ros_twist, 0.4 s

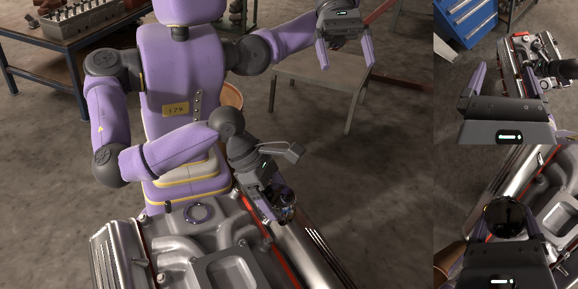R 441 103 756, 39 44 -81, 75 -66 0, 59. L 366 241 985, 85 -16 -51, -21 -98 -3, 68. Camera 882 -137 1282, -75 21 -62, 28 96 -1

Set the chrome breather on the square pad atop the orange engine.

right_twist: {linear: {x: 0.136, y: -0.189, z: -0.012}, angular: {x: 0.01, y: -0.01, z: -0.40}}
right_gripper: {position: 0.050}
left_twist: {linear: {x: 0.000, y: 0.000, z: 0.000}, angular: {x: 0.00, y: 0.00, z: 0.00}}
left_gripper: {position: 0.068}
